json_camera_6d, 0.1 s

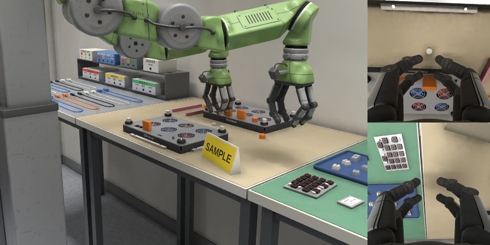R 269 -9 1014, -1 96 26, -66 -21 72, 29, tips 18 -23 146, 18 23 147, -18 23 147, -18 -23 147. L 123 -46 1424, 3 95 30, -66 -21 72, 22, tips 18 19 147, 18 -19 146, -18 -19 146, -18 19 146. Base. Camera 382, 1 -97 -26
{"right": {"position": [0.269, -0.009, 1.014], "rotation": [-0.752, 0.162, -0.638, -0.659, -0.206, 0.724], "gripper": 0.029, "thumb": [0.018, -0.023, 0.146], "index": [0.018, 0.023, 0.147], "middle": [-0.018, 0.023, 0.147], "ring": [-0.018, -0.023, 0.147]}, "left": {"position": [0.123, -0.046, 1.424], "rotation": [-0.749, 0.217, -0.626, -0.662, -0.205, 0.721], "gripper": 0.022, "thumb": [0.018, 0.019, 0.147], "index": [0.018, -0.019, 0.146], "middle": [-0.018, -0.019, 0.146], "ring": [-0.018, 0.019, 0.146]}, "base": [0.000, 0.000, 0.000]}

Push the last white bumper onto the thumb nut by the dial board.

{"right": {"position": [0.269, -0.008, 1.014], "rotation": [-0.752, 0.163, -0.638, -0.659, -0.206, 0.724], "gripper": 0.029, "thumb": [0.018, -0.023, 0.146], "index": [0.018, 0.023, 0.147], "middle": [-0.018, 0.023, 0.147], "ring": [-0.018, -0.023, 0.147]}, "left": {"position": [0.122, -0.039, 1.425], "rotation": [-0.749, 0.217, -0.626, -0.662, -0.204, 0.721], "gripper": 0.022, "thumb": [0.018, 0.018, 0.147], "index": [0.018, -0.018, 0.147], "middle": [-0.018, -0.018, 0.146], "ring": [-0.018, 0.018, 0.146]}, "base": [0.000, 0.000, 0.000]}
